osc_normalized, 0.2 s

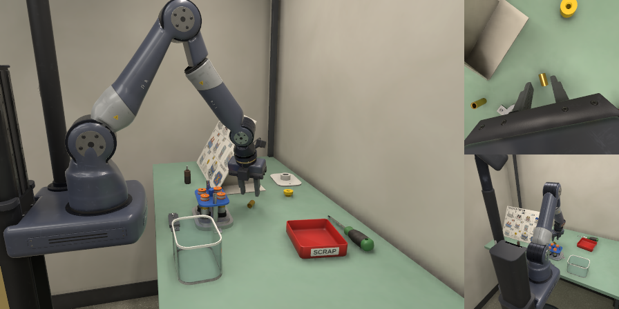R 503 97 877, 19 26 -95, 81 -58 0, 38. Base. Camera 212 -859 1276, 23 94 -27, 97 -23 0

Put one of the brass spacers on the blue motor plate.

[0.001, -0.003, -0.001, 0.005, 0.002, 0.004, 0.31, 0.000, 0.000, 0.000]
